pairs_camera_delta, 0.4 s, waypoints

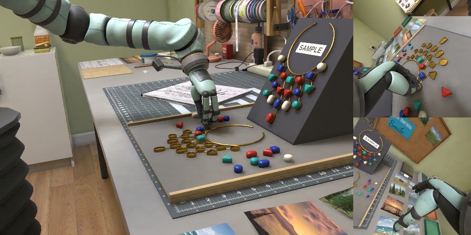R 20 -175 417, 7 95 30, 99 -4 -11, 81, tips 13 -10 103, 18 89 104, 3 90 105. L 65 5 808, 8 95 30, -44 -24 86, 1, tips 13 -32 104, 18 -44 105, 4 -47 105. Camera 286, -7 -95 -30

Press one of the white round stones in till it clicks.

R: position x=+0 y=+0 z=+0 rotation rx=+0.0 ry=+0.0 rz=+0.1 | L: position x=+0 y=+14 z=+5 rotation rx=+0.0 ry=+0.0 rz=+0.1 grip=-1 thumb thumb_x=+1 thumb_y=-4 thumb_z=-1 index index_x=+0 index_y=+2 index_z=-1 middle middle_x=+0 middle_y=+2 middle_z=-1
